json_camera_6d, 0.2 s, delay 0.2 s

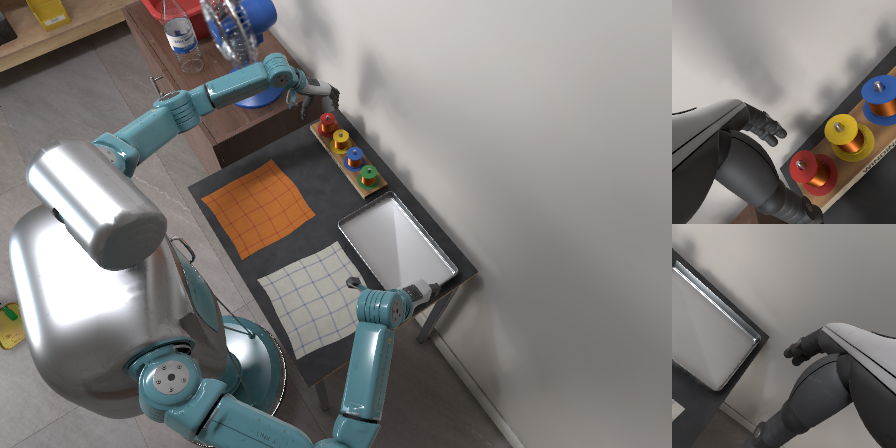R 162 181 1073, 2 46 89, 84 -49 24, 96, tips 15 -12 123, 21 106 124, 4 106 125. L -48 -342 1436, 2 46 89, -90 40 -19, 87, tips 16 4 124, 21 -97 126, 4 -97 125. Base. Camera 1250, -2 -46 -89
{"right": {"position": [0.162, 0.181, 1.073], "rotation": [-0.549, -0.738, 0.393, 0.836, -0.494, 0.240], "gripper": 0.096, "thumb": [0.015, -0.012, 0.123], "index": [0.021, 0.106, 0.124], "middle": [0.004, 0.106, 0.125]}, "left": {"position": [-0.048, -0.342, 1.436], "rotation": [0.439, 0.794, -0.420, -0.898, 0.398, -0.188], "gripper": 0.087, "thumb": [0.016, 0.004, 0.124], "index": [0.021, -0.097, 0.126], "middle": [0.004, -0.097, 0.125]}, "base": [0.000, 0.000, 0.000]}

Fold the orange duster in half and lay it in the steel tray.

{"right": {"position": [0.162, 0.181, 1.073], "rotation": [-0.549, -0.738, 0.392, 0.836, -0.494, 0.240], "gripper": 0.096, "thumb": [0.015, -0.012, 0.123], "index": [0.021, 0.106, 0.124], "middle": [0.004, 0.106, 0.125]}, "left": {"position": [-0.048, -0.342, 1.436], "rotation": [0.439, 0.794, -0.420, -0.898, 0.397, -0.187], "gripper": 0.072, "thumb": [0.015, 0.012, 0.123], "index": [0.016, -0.105, 0.124], "middle": [0.005, -0.045, 0.082]}, "base": [0.000, 0.000, 0.000]}
